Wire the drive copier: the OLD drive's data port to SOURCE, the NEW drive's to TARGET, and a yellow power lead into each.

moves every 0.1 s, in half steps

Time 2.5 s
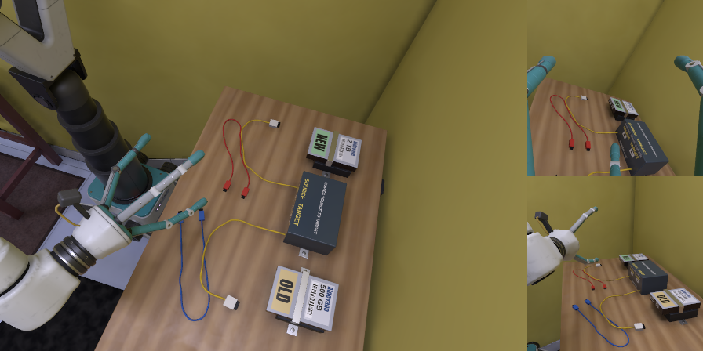C561 R469629320562507579579501438175t500404700i583548700m417548700e335639275

R499498503
R499494503t500506500i495497500m505497500
R499488503t500512500i490494500m510494500
R499486503t500512500i490494500m510494500
Rt500511500i491495500m509495500
Rt500511500i490495500m510495500
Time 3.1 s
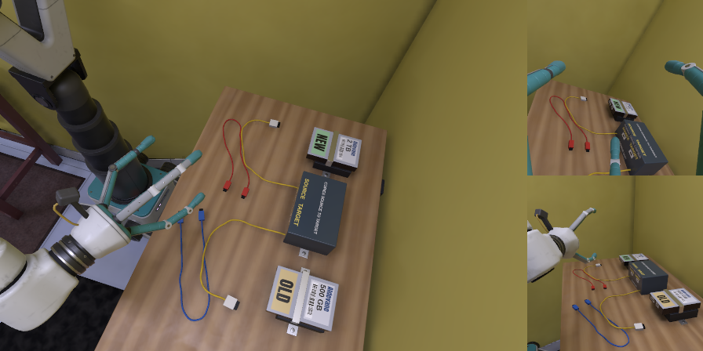C561 R469627320562507579579501438150t500419700i571541700m429541700e335639274

Rt500511500i491495500m509495500
Rt500511500i491495500m509495500
Rt500511500i491494500m509494500
Rt500511500i491494500m509494500
Rt500511500i490494500m510494500
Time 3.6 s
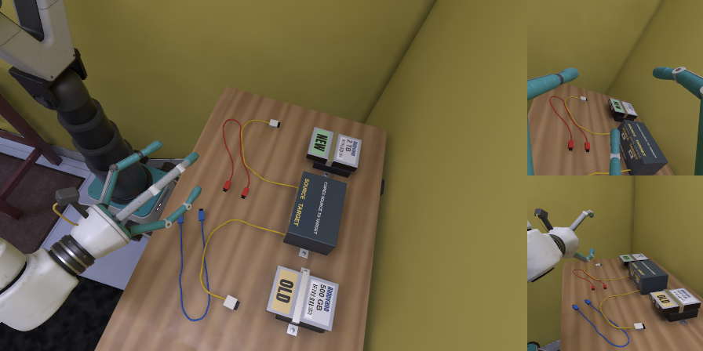C561 R469627320562507579579501438113t500438700i555532700m445532700e335639274

R499496505t500511500i490495500m510495500
R497496506t500511500i490495500m510495500
Rt500512500i490494500m510494500
Rt500512500i490494500m510494500
Rt500512500i490494500m510494500
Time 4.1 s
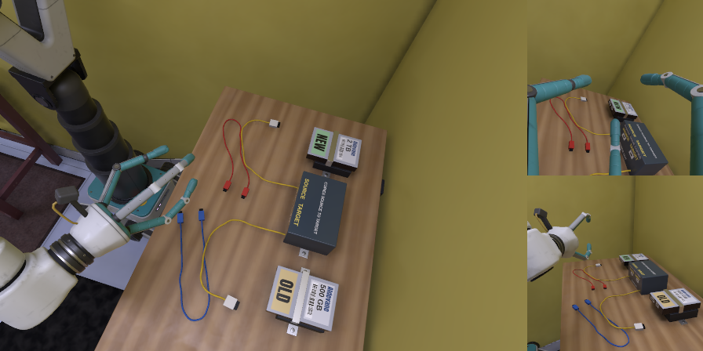C561 R469627320562507579579501438076t500458700i539523700m461523700e335639274

Rt500512500i489494500m511494500
Rt500513500i489494500m511494500
Rt500506500i489494500m511494500
Rt500505500i495497500m505497500
R500492504t500502499i498499499m502499499
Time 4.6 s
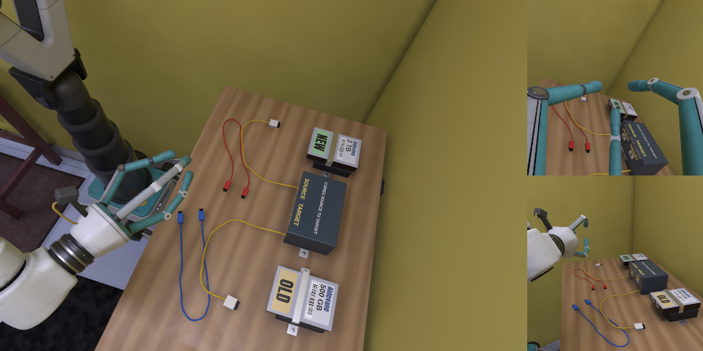C561 R469627320562507579579501438042t500473700i524514700m476514700e335639274

R500480504t500509498i492495498m508495498e504504514
R500464504t500501500i498499500m502499500e507496519
R498448504t500505499i493496498m507496498e507486524
R498436504t500497501i503501501m497501501e507472517
R499436503e506466515
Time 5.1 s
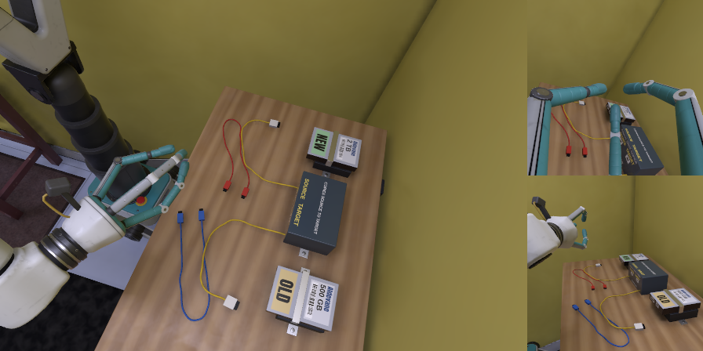C561 R469620321561507579579501438028t500479699i517510698m483510698e336636277

R499438503e507462512
R499442503e504460511
R499446503e503460510
R499446503e503460510
R499446503e503460510
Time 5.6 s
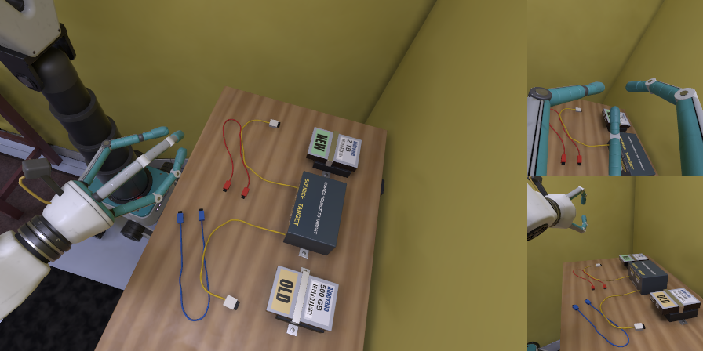C561 R469607321561507579579502438036t500476700i521512700m479512700e338628279

R499444503e503458510
R500446504e503458510
R500446504e503458510
R499452503e503460512
R498462504e501466513
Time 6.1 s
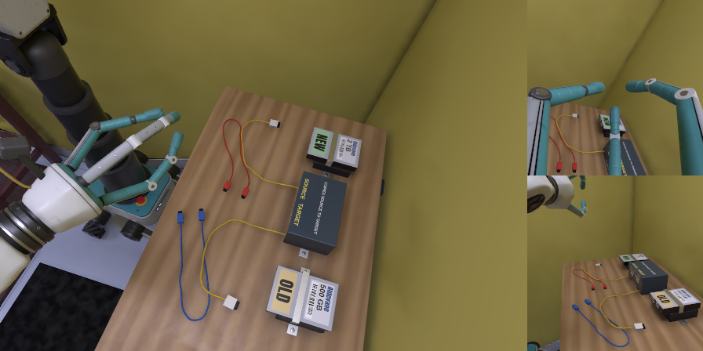C561 R469596321561507579579501438036t500476700i521512700m479512700e339618281

Re501482513
hold
R499496503
hold
hold
hold
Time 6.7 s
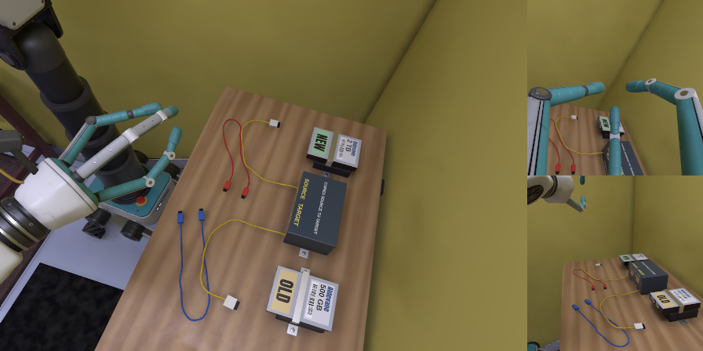C561 R469594321562507579579502438036t500476700i521512700m479512700e339616282

hold
R501500506497500499500
R506506510494498497500
R512512516487496494500
R517520520482496492500
R521528525475494489500e520492486
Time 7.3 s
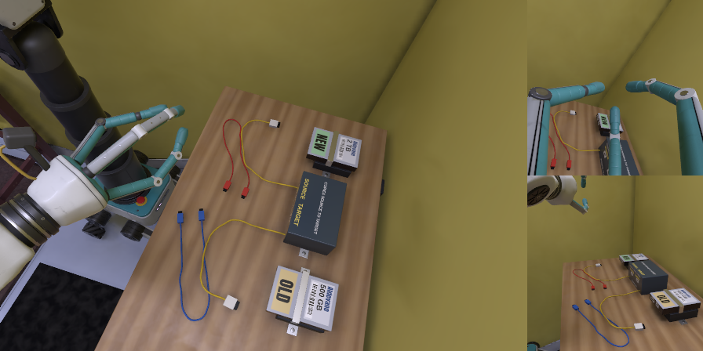C561 R471597323560511579580494440036t500476700i521512700m479512700e341616282

R526536529469492486500e527490482
R531544533463490484500e532486479
R533550536457488481500e536486479
R534556538450484478500e539484475
R533562536445482477500e542480473
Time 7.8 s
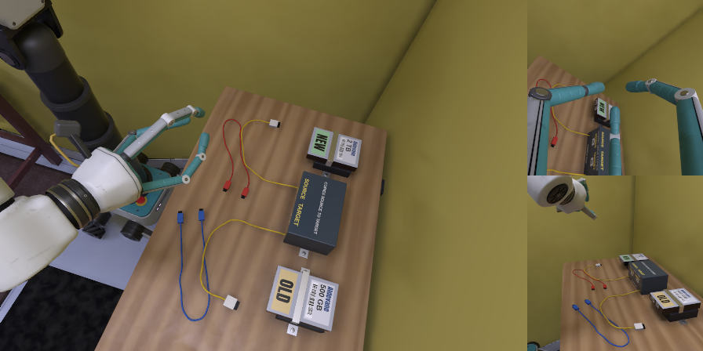C561 R477607329556525579582470451036t500476700i521512700m479512700e348614277

R534568534440478473500e544476472
R533572529436476470500e546472471
R530576524431472469500e546466468
R528578516427468466500e545462467
R524580509423462464500e544458468
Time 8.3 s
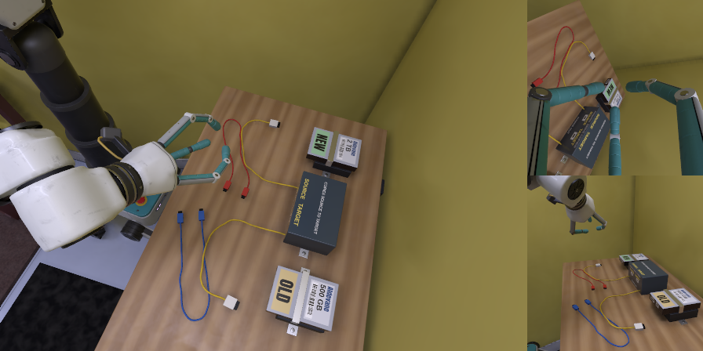C561 R484627334549552570576435495036t500476700i521512700m479512700e359608271

R520582498421458463500e541454467
R516580488416454463500e538450466
R513576474414450464500e536446467
R509570464414446464500e530444468
R505566453415444466500e524442470
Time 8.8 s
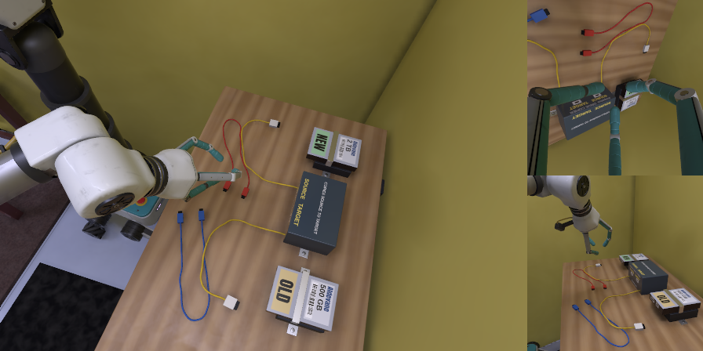C561 R488646327545576547547435560036t500476700i521512700m479512700e368598265

R503562445415442469500e521442472
R499554438415440473500e516442472
R495546431416438475500e513440474
R492538426418436478500e506442475
R488532424420436482500e501444478
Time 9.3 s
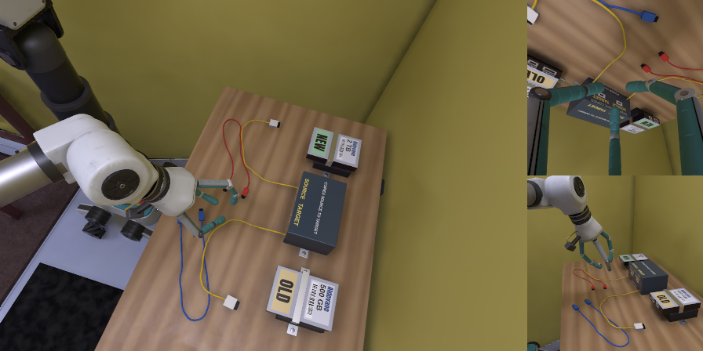C561 R487658311546587516499482598036t500476700i521512700m479512700e372587259

R484526426423438487500e498446480
R483520427427440490500e494448482
R480514430431442494500e490450483
R477512433435444496500e487456486
R475508438439448499500e486458487
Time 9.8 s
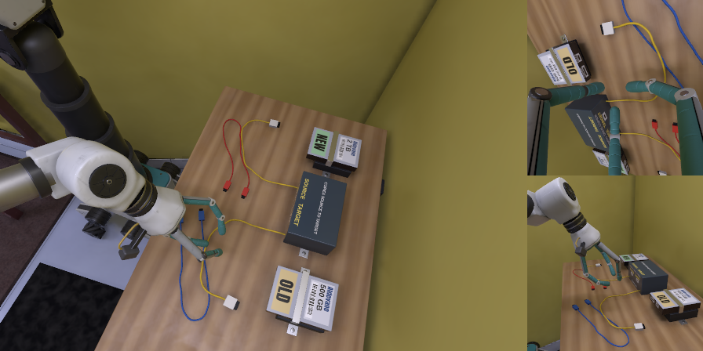C561 R484662295550587494461528588036t500476700i521512700m479512700e372576256

R476504442443452498500e482462490
R476502451449456500500e485462490
R476500456454460501500e484468493
R479500464460464503500e485474495
R480500470465470504500e485478495
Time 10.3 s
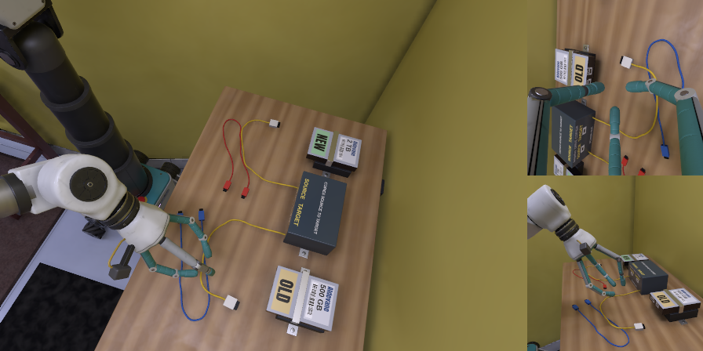C561 R479662282554581479436557552036t500476700i521512700m479512700e369569254

R481500476470476504500e485482495
R484498481477480504500e486486496
R487498486483484503500e487490498
R492498493489490502500e490494499
Re493496500
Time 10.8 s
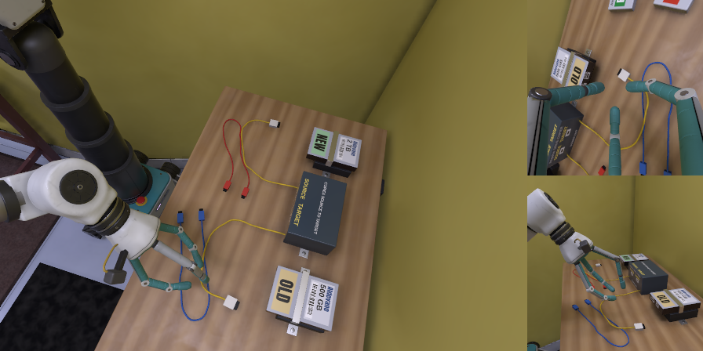C561 R477663278556579474429561535036t500476700i521512700m479512700e367566253

hold
hold
hold
R508516498
R518536492498498501500
R530558487
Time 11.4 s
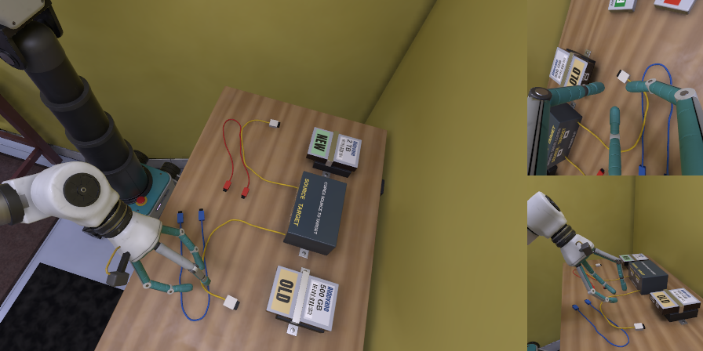C561 R477664277556579474429561534036t500476700i521512700m479512700e369567253

R538572485500496500500
R541578483
R540580481
R542580480499498498500
R540578481
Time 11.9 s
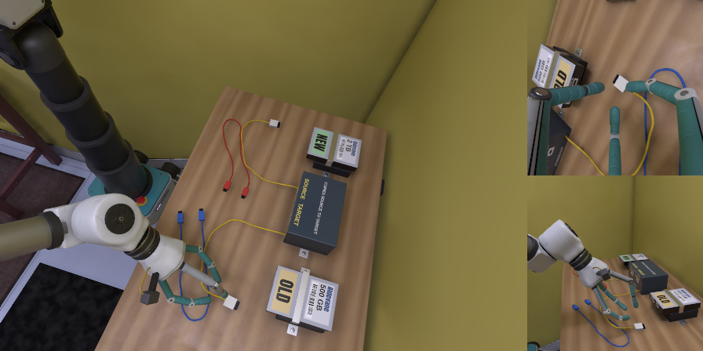C561 R487682272556579475428561532036t500476700i521512700m479512700e378575256

R534570487500496500500e543538519
R527558491e534526515
R518544494
R510530497
R504516500
